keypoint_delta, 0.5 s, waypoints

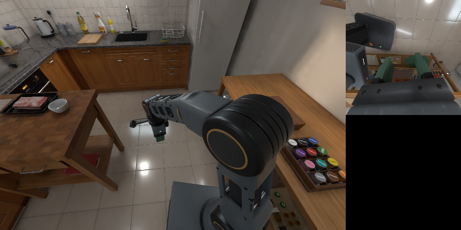R -69 527 346, 0 100 0, -32 0 95, 52. Base. Camera 1569, 0 75 66, 100 0 0

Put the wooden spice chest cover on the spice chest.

R502500501498499499500499499 B523498396
